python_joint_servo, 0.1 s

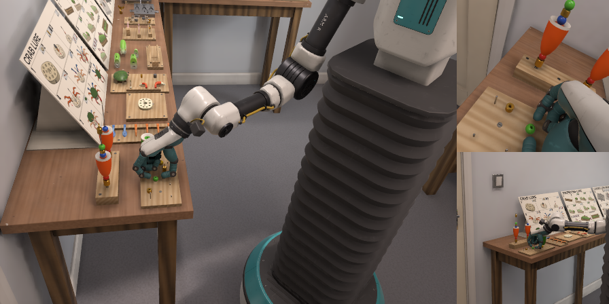R joints 7 11 84 -4 -51 44, 512 -330 14, 19 19 -96, 81 -59 4, 13, tips 18 27 106, 17 66 108, 7 44 74, -9 40 66, -21 39 60. Torso joints 449. Base. Camera 949 247 691, -61 -49 -62, -69 72 10
arm.servo_j([0.127, 0.187, 1.462, -0.064, -0.894, 0.774])
arm.gripper.move(0.013)
arm.move_thumb(0.018, 0.027, 0.106)
arm.move_index(0.017, 0.066, 0.108)
arm.move_middle(0.007, 0.044, 0.074)
arm.move_ring(-0.009, 0.040, 0.066)
arm.move_little(-0.021, 0.039, 0.060)
torso.move(0.449)
base.move(0.000, 0.000, 0.000)

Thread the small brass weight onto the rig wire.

arm.servo_j([0.151, 0.169, 1.473, -0.105, -0.938, 0.810])
arm.gripper.move(0.012)
arm.move_thumb(0.018, 0.028, 0.106)
arm.move_index(0.017, 0.066, 0.107)
arm.move_middle(0.007, 0.044, 0.073)
arm.move_ring(-0.010, 0.041, 0.066)
